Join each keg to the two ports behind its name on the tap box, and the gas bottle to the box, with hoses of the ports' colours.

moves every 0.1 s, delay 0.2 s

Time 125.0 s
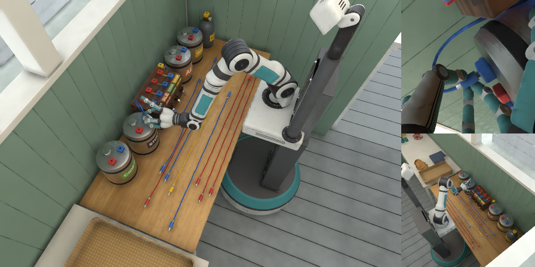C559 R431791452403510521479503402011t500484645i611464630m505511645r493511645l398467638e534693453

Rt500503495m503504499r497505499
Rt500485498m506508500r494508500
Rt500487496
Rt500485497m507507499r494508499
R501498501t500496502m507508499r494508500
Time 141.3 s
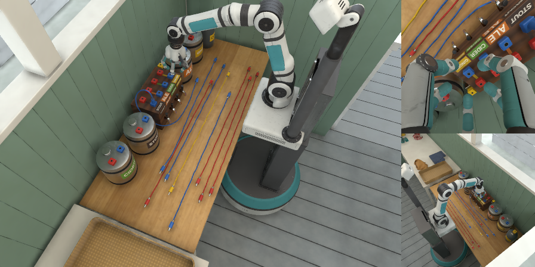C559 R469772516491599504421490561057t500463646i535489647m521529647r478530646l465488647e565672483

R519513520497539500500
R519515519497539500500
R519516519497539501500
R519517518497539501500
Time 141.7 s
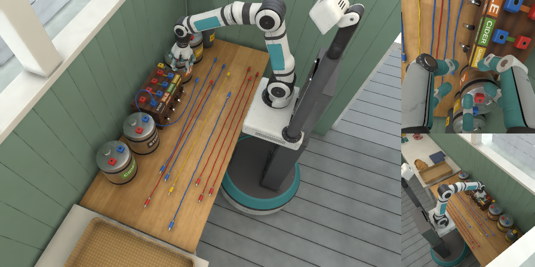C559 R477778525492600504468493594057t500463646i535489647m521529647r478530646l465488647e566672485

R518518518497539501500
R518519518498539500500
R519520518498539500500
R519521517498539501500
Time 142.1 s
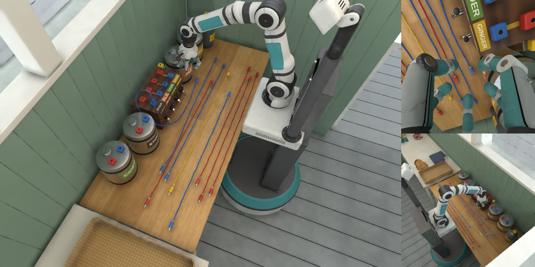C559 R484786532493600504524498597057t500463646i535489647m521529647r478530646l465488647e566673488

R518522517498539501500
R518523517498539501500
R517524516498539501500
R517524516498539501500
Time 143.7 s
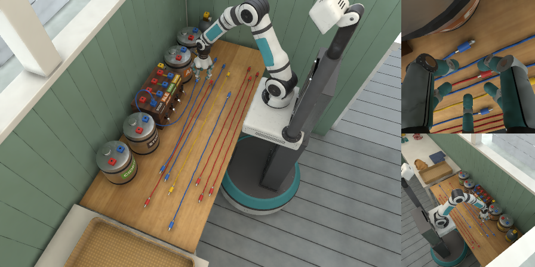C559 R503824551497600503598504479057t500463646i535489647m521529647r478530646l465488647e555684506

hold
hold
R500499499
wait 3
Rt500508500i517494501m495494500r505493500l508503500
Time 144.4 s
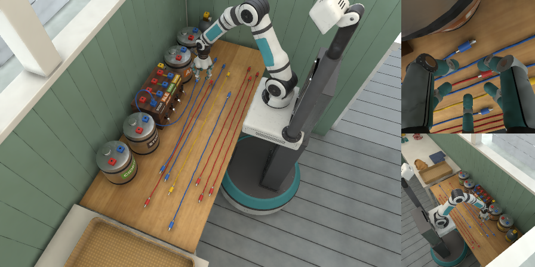C559 R502824551497600503598504479057t500463646i535489647m521529647r478530646l465488647e554684506

Ri522493503
Rt500507500i522493502
Ri522493499
Ri522493497r501499500
hold
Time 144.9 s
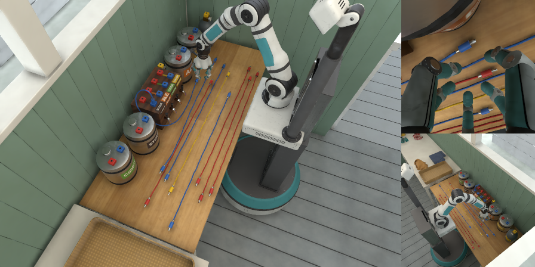C559 R502824551497600503598504479043t500470646i554483649m517524647r482524647l472491647e554684506

hold
hold
hold
R504498499499489498500
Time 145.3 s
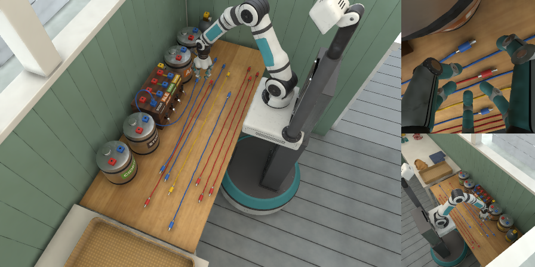C559 R502824551497600503598504479041t500471646i574476647m516523646r483523646l473491647e554684506

R507497497497477497500
R509495496496468495500
R510494495495464494500
R510494494494462494500
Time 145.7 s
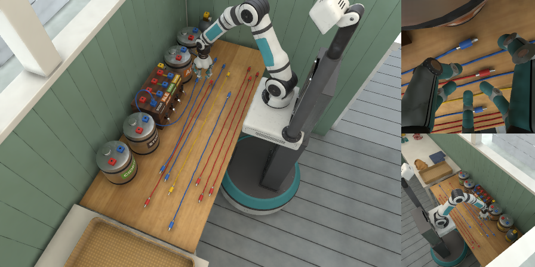C559 R504824550499600500600501495041t500471646i575476646m516523646r483523646l473491647e555684506

R511495494494462494500
R511495495495462494500
R510496495495463495500
R504504497496471496500
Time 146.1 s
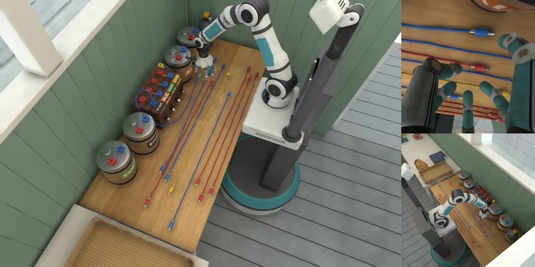C559 R509821548511599495584494554041t500471646i575476646m516523646r483523646l473491647e554684506

R498514499497480497500
R492525502498490498500
R490531503
R494530502
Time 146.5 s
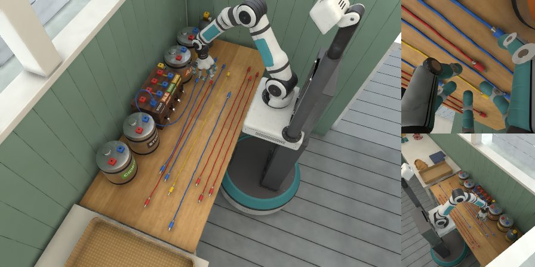C559 R510825547518598495557494582041t500471646i575476646m516523646r483523646l473491647e549688508

R499525500501500501500
R501521500
R501517500
R501510500500500500500
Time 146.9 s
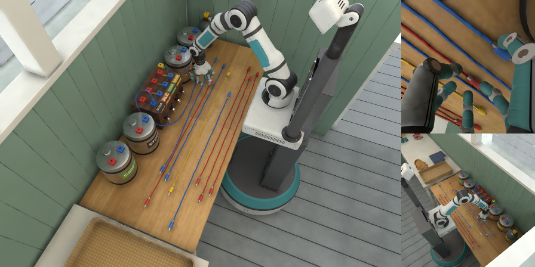C559 R507836547519598495557494582041t500471646i575476646m516523646r483523646l473491647e544694512

R501503500
hold
hold
R506499498
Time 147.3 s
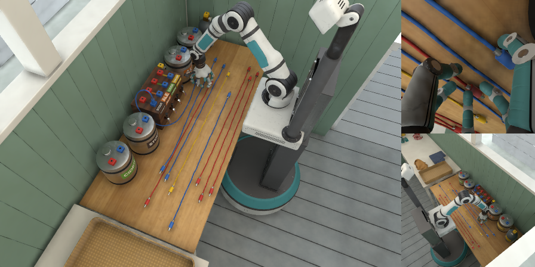C559 R507841547519598495557494582041t500471646i575476646m516523646r483523646l473491647e542697514

R511499497
R516499496
R517499495
R518499494
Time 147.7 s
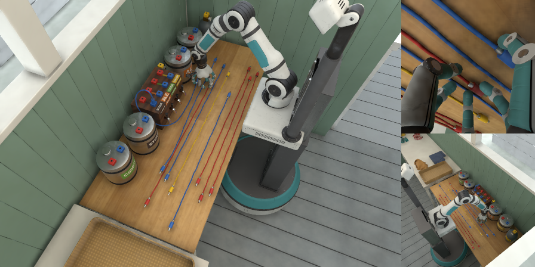C559 R510841547519598495557494582041t500471646i576476646m516523646r483523646l473491647e543696513

R518500494
R519500494m501500501
R519500495m503500502
R519501495m505502503
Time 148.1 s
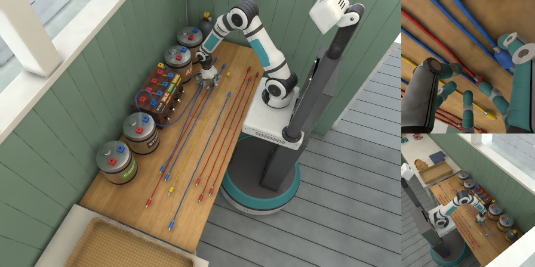C559 R518841544518598495557493582040t500471646i576476646m515522645r483523646l473491647e547692513

R517500495m507505504
R509494497i500500501m508508504
R501485500i499500501m501502500
R497471501i499500501m497499498
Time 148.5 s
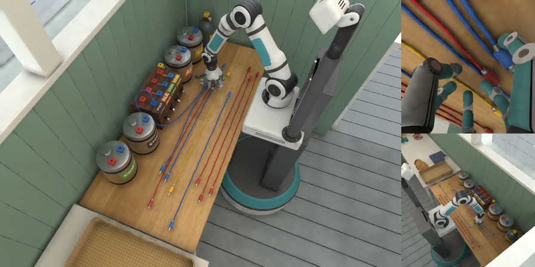C559 R524841542518598495557494582043t500471646i576475646m520524648r483523646l473491647e549690512

R498460501m495497498
R500457500
R501463500
R501478500i500500499m499499499
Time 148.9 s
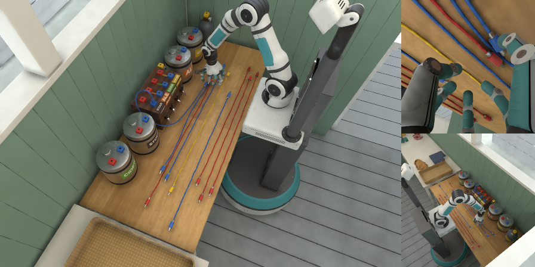C559 R523825543518598495557494582042t500471646i576475647m518524647r483523646l473491647e557682505

R501492500
hold
hold
Rt500506500i482506502m497495500r504495500l490497500
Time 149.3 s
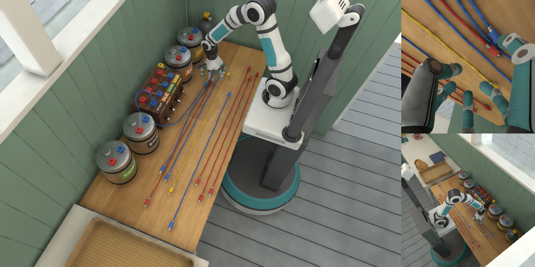C559 R523820543518598495557494582041t500471646i575475647m517523646r483523646l473491647e560680503

Ri478507502
Ri478507502
Ri478507499
Ri480507498
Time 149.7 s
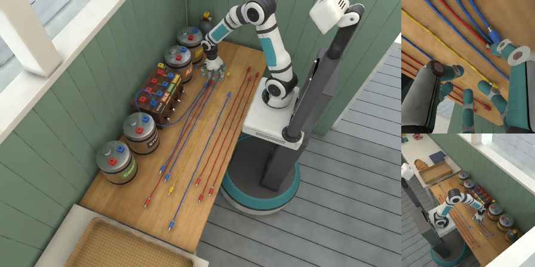C559 R523820543519598495557494582032t500476647i559481648m514519647r486519647l465489647e560680503

Ri485505498
hold
hold
hold
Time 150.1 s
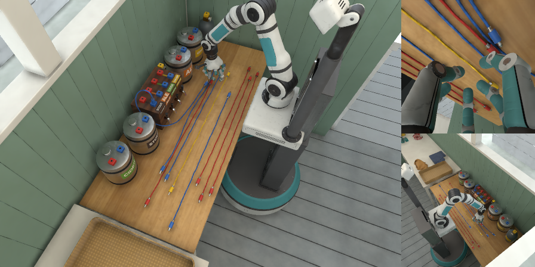C559 R523820543519598495557494582029t500477646i538488647m514518646r487518646l463488647e560680503

R498497501501508502500
R494495503502518503500
R491494505503527505500
R488494506504532507500
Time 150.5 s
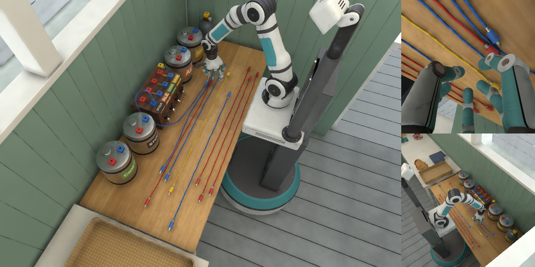C559 R522819543516599494566494575029t500477646i537488647m513518646r487518646l463488647e560679503

R487493507505535507500
R487492506506536506500
R486493506506536505500
R486495506505536505500
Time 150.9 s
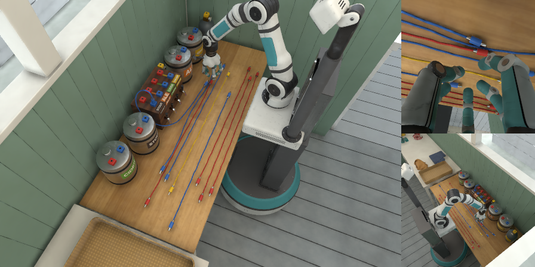C559 R516817546505600496592497539029t500477646i537488647m513518646r487518646l463488647e562678502

R487503506504534505500
R489511504503530504500
R494519502502518503500
R499523501
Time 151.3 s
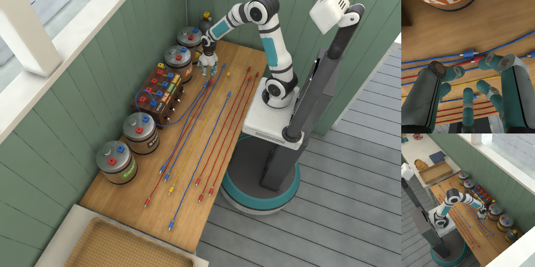C559 R510818549498600502599503484029t500477646i537488647m514518646r487518646l463488647e561679502

R502516500
R501505500500500500500
R501499500
hold
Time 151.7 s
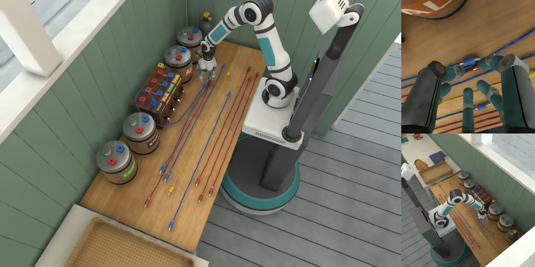C559 R509825549497600503598504479029t500477646i537488647m514518646r487518646l463488647e558681505

R501499499500498500500
R500496497500490500500
R499492494501481500500
R498488492501471499500
R497486490501464499500
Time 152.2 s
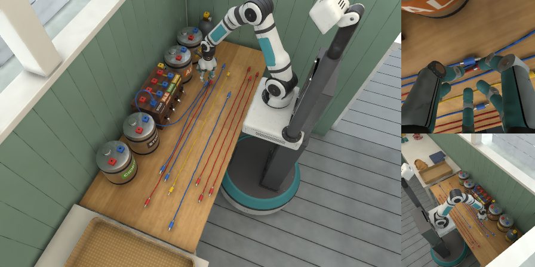C559 R509824548497600503599504485029t500477646i537488647m514518646r487518646l463488647e558681504

R497485489501461499500
R497485489502461499500
R497486489502461499500
R497486488501460498500
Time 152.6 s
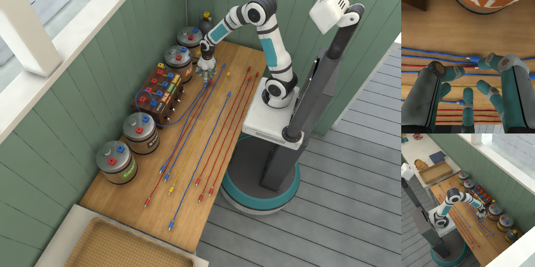C559 R507819544496600503594502533029t500477646i537488647m514518646r487518646l463488647e560678500

R497486489501460498500
R496486489501460499500
R496486489501461499500
R497486490500461498500
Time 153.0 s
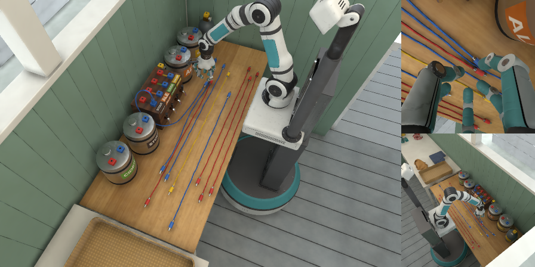C559 R505812539497600504555499584029t500477646i537488647m514518646r487518646l463488647e564675494

R497486490500460498500
R496486490501460499500
R497486489501460499500
R497486489501460499500
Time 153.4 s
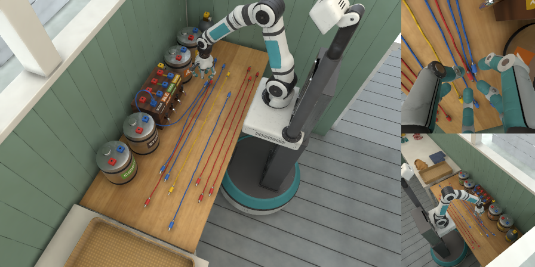C559 R503806535497600503499497600029t500477646i537488647m514518646r487518646l463488647e566673491

R497487489500461499500
R496487490500461499500
R496486490500460499500
R496486489500460499500
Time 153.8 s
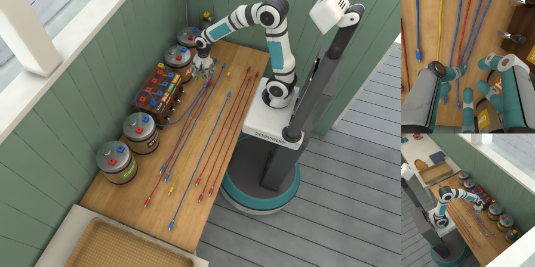C559 R502801530497600502445496583029t500477646i537488647m514518646r487518646l463488647e569672487

R497486489501461499500
R497487489501461499500
R497487490500460499500
R496486490500460499500
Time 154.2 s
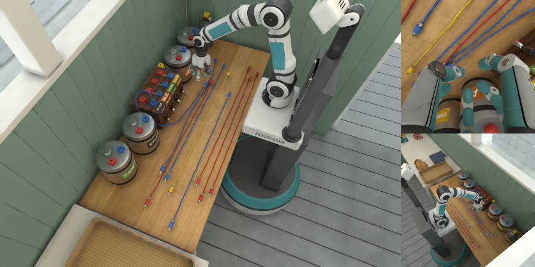C559 R499795525498600502408497539029t500477646i537488647m514518646r487518646l463488647e572670484

R496486490500460499500
R497486490500460499500
R497487489500461499500
R496487489500461500500
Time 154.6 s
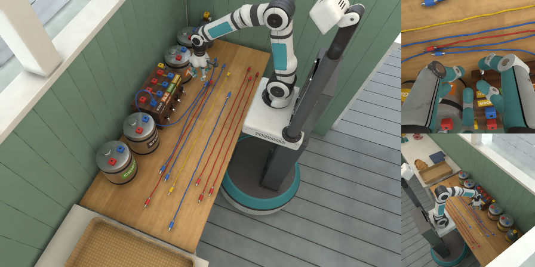C559 R497790521499600501402499481029t500477646i537488647m514518646r487518646l463488647e574670482

R497487490499460500500
R497487490499460499500
R496487490500460499500
R496487490500460500500
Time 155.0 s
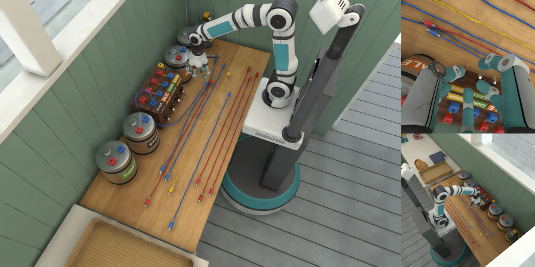C559 R496785516499600500429499430029t500477646i537488647m514518646r487518646l463488647e576669480

R497487489500461500500
R497487489499461499500
R496487490499460499500
R496487490499460500500
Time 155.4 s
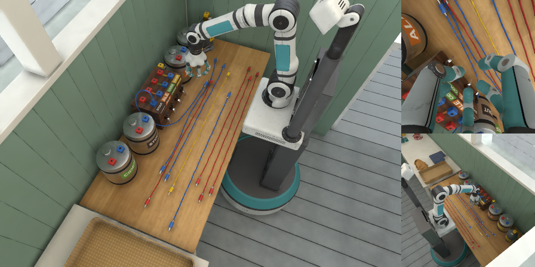C559 R494780512500600500472500404029t500477646i537488647m514518646r487518646l463488647e577669479

R497488489499461500500
R497488489499461500500
R496488489499460500500
R496488490499461499500
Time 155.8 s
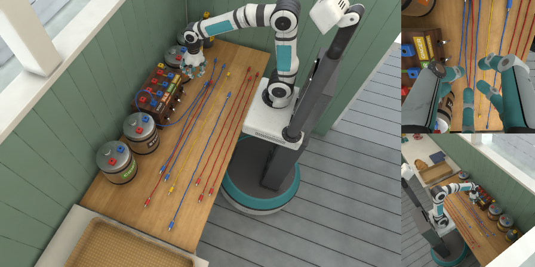C559 R492775507501600499530499404029t500477646i537488647m514518646r487518646l463488647e578668478

R497490490499464499500
R498492492499469500500
R499495495499481500500
hold
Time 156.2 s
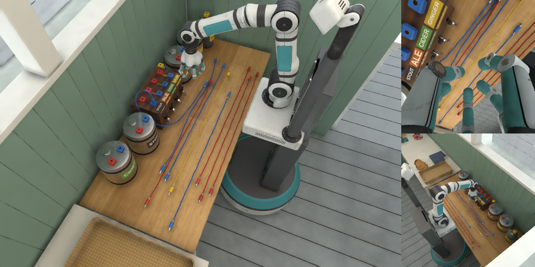C559 R490770503503600499576497435029t500477646i537488647m514518646r487518646l463488647e578668477

hold
hold
R502499501
hold
